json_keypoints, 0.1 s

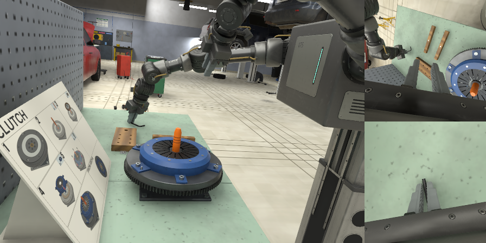R 739 -420 15, 32 -27 -91, -63 -77 1, 9. L 428 -22 345, 17 -63 -76, -20 74 -65, 24. Base. Camera 499 788 406, -2 -96 -29, -99 -2 12
{"right": {"points": [699.9, -387.2, 123.9, 747.9, -408.9, 15.1, 729.6, -431.1, 15.2]}, "left": {"points": [408.1, 53.2, 436.7, 423.8, -5.5, 330.9, 432.6, -38.2, 359.7]}, "base": [0.0, 0.0, 0.000]}

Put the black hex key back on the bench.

{"right": {"points": [700.4, -387.4, 122.7, 753.0, -403.2, 13.8, 725.2, -437.0, 14.0]}, "left": {"points": [408.7, 52.9, 436.6, 424.3, -5.8, 330.8, 433.1, -38.5, 359.6]}}
